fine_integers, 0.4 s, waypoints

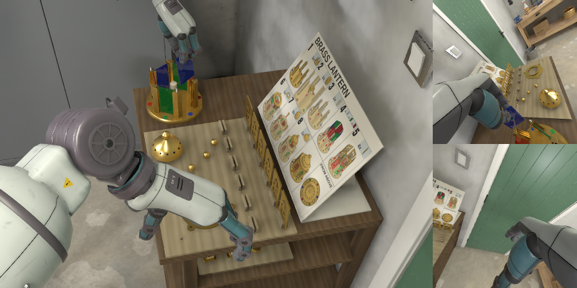R 491 -487 429, 0 -1 -100, 90 -44 0, 119, tips 21 -14 152, 30 130 154, 6 130 155. L 658 163 235, 13 -1 -99, -41 91 -7, 0, tips 22 -48 153, 29 -66 153, 6 -65 154. Base. Camera 382 -878 1109, 22 62 -75, 95 -32 2
49141,-48710,42921,26635,16561,-92,11900,2134,-1357,15192,2993,12958,15361,578,13026,15452,65814,16269,23498,-6408,29472,-604,0,2178,-4781,15254,2912,-6579,15348,587,-6507,15419,0,0,0

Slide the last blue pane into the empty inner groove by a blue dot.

49153,-48786,42834,26640,16562,-110,11900,2125,-1353,15192,2996,12954,15362,572,13023,15453,65756,17049,23236,-6133,29560,-428,8,2378,-6908,14412,2882,-5394,14862,648,-5699,15004,-2,-11,4
